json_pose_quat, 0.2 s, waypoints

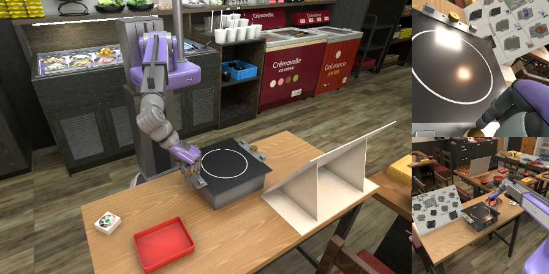R 698 -214 113, -2 0 -100, 65 76 -1, 15, tips 15 22 122, 15 73 123, 7 32 74, -8 28 68, -17 30 59. Base. Camera 1265 -534 668, -70 47 -54, 56 83 0
{"arm": {"position": [0.698, -0.214, 0.113], "rotation": [0.008, -0.347, -0.938, 0.004], "gripper": 0.015, "thumb": [0.015, 0.022, 0.122], "index": [0.015, 0.073, 0.123], "middle": [0.007, 0.032, 0.074], "ring": [-0.008, 0.028, 0.068], "little": [-0.017, 0.030, 0.059]}, "base": [0.000, 0.000, 0.000]}

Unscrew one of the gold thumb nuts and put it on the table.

{"arm": {"position": [0.697, -0.213, 0.114], "rotation": [0.000, -0.589, -0.808, 0.002], "gripper": 0.017, "thumb": [0.015, 0.021, 0.122], "index": [0.015, 0.074, 0.123], "middle": [0.006, 0.035, 0.084], "ring": [-0.009, 0.031, 0.074], "little": [-0.017, 0.031, 0.065]}}
